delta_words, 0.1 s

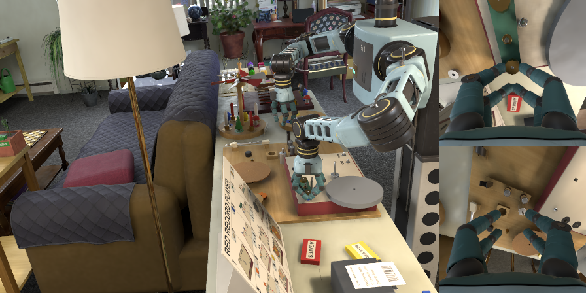R 194 592 1489, 0 100 0, 36 0 -93, 38, tips 18 -26 131, 19 27 131, -19 27 131, -19 -28 131. L 206 678 1079, 0 100 0, 98 0 -19, 17, tips 20 16 130, 19 -17 131, -19 -6 127, -19 6 127. Base. Camera 772, -4 42 91, 100 10 0

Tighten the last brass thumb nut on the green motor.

R left 29 down 25 near 1 ccw 14 close 10t500505500i500495499m500496500r500504500 L up 2 tipaway 0 open 6t500504500i500496500m500496500r500504500 B500500500
